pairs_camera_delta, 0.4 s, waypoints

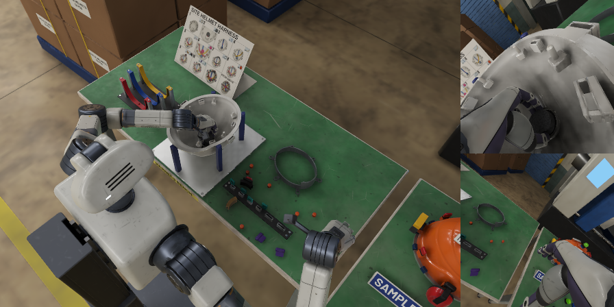R 264 250 1051, 0 56 83, 69 -60 41, 96, tips 15 -12 123, 21 106 124, 4 106 125, -13 107 122, -28 104 102. L -95 -70 1601, 0 56 83, -68 61 -41, 39, tips 14 -16 125, 24 -70 126, 7 -70 126, -10 -41 65, -22 -39 59. Base. Camera 2113, 0 -56 -83

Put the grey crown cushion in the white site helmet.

R: position x=+0 y=+0 z=+0 | L: position x=+2 y=+0 z=+7 grip=-15 thumb thumb_x=+1 thumb_y=-6 thumb_z=-1 index index_x=+0 index_y=+3 index_z=+0 middle middle_x=+0 middle_y=+2 middle_z=+0 ring ring_x=+0 ring_y=+0 ring_z=-2 little little_x=+0 little_y=+0 little_z=+0 | base forward=+0 left=+0 turn_left=+0.0
